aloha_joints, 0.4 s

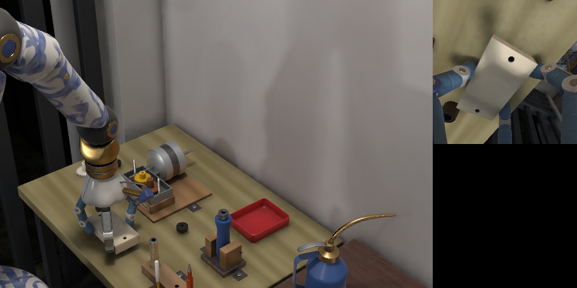R joints -14 20 9 127 -5 34 -159, 388 131 33, 0 0 -100, -100 -10 0, 69, tips 0 -47 147, 36 20 146, -34 20 146. Torso joints 429. Base. Camera -40 -891 950, 47 70 -55, 83 -56 0
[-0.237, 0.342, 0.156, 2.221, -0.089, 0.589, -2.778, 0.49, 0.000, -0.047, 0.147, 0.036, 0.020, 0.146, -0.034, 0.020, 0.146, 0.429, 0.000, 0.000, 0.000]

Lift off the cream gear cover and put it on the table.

[-0.240, 0.375, 0.151, 2.228, -0.102, 0.549, -2.768, 0.39, 0.000, -0.042, 0.147, 0.034, 0.017, 0.146, -0.032, 0.017, 0.146, 0.429, 0.000, 0.000, 0.000]
